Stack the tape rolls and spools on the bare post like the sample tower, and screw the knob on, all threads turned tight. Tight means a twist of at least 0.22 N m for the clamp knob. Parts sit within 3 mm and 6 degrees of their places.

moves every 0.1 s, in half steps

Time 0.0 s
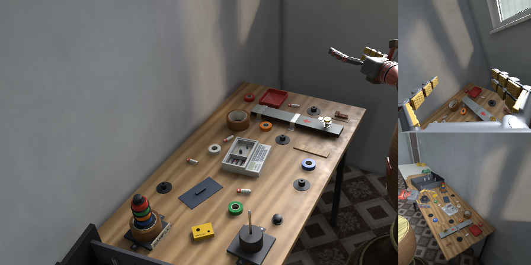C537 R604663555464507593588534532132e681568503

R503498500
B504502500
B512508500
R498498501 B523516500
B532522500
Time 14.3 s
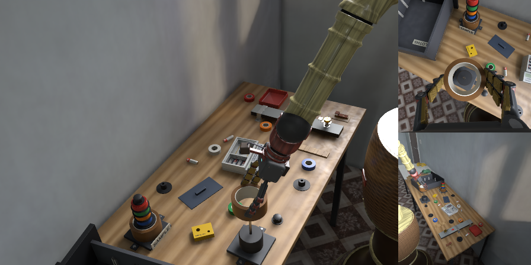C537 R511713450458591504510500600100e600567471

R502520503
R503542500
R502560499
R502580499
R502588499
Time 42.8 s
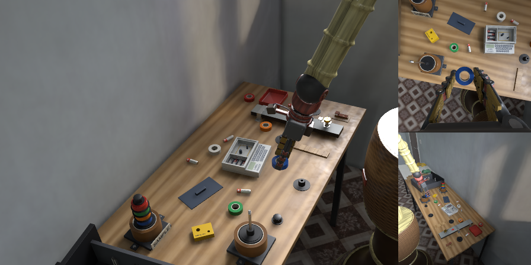C537 R538711485474596511533499594049e609555485

R433498410496480501500
R436498411497480500500
R435498413498482501500
R435500413498484501500
R440510420498486501500
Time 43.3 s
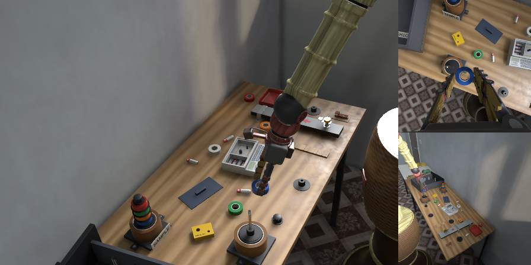C537 R519712460473596505517499599049e599561475

R448522429498488501500
R466538453497492502500
R486554478
R498570494498498501500
R503578500
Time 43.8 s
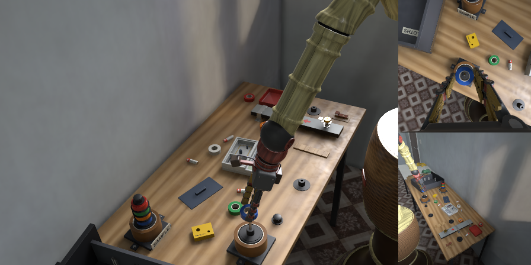C537 R511724449473596503510500599049e586571467

R502566503
R504546502
R504526502
R504514502
hold
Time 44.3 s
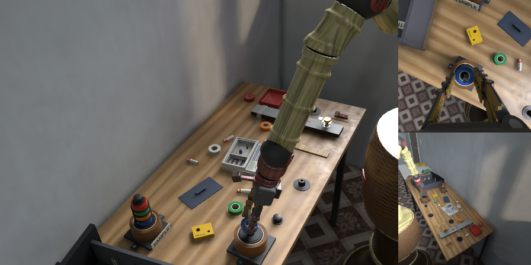C537 R511737449473596503510500599049e579579465

hold
hold
R504498502
R504500502
R504502502
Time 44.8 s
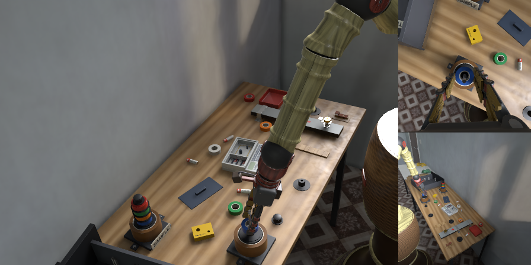C537 R511738449473596503510500599049e579579465

R504506502
R502508503
R501508502
R503508500
R504508502
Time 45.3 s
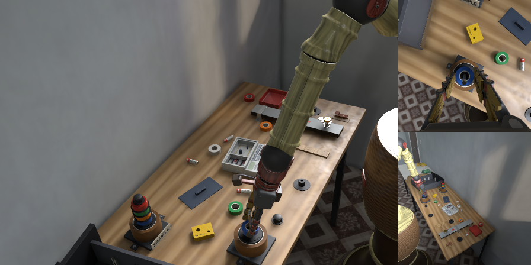C537 R511741449473596503510500599049e578581464

R504508502
R504508502
R504508502
R503506500
R503506500
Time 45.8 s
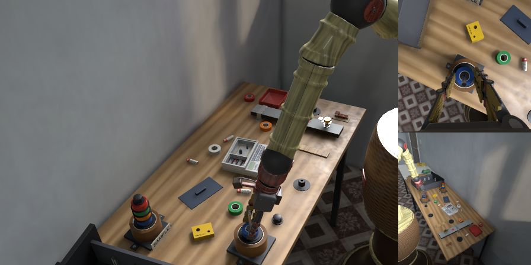C537 R511743449473596503510500599049e576583464

R504508502
R504506502
R504498502
hold
hold
